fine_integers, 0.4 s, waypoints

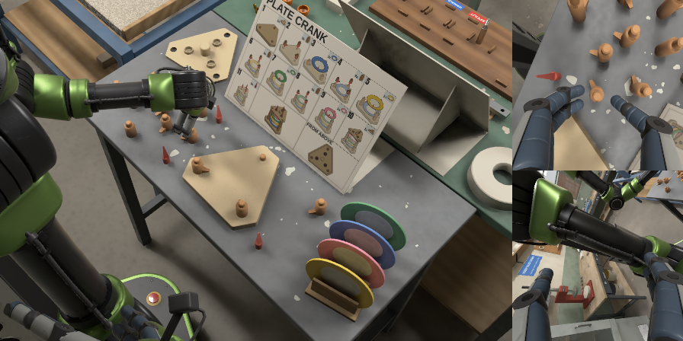R 122 -346 1420, -52 79 -32, 55 2 -84, 126, tips 0 -75 146, 12 74 147, -12 74 147. L 377 258 921, -19 18 -97, 71 71 0, 37, tips 0 28 145, 12 -27 147, -12 -27 147. Base. Camera 228 -602 2019, 19 51 -84, 94 -35 0
12151,-34618,141967,-16361,-9660,587,12610,0,-7484,14559,1152,7363,14674,-1152,7363,14674,37676,25811,92131,-11038,-26738,-1412,3738,0,2754,14510,1152,-2682,14667,-1151,-2706,14669,0,0,0

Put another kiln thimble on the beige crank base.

12165,-34609,141966,-16364,-9666,580,12610,0,-7483,14560,1151,7361,14675,-1152,7361,14675,37761,25800,88028,-11035,-26746,-1416,3715,0,2760,14506,1152,-2661,14655,-1152,-2633,14651,-9,17,-2
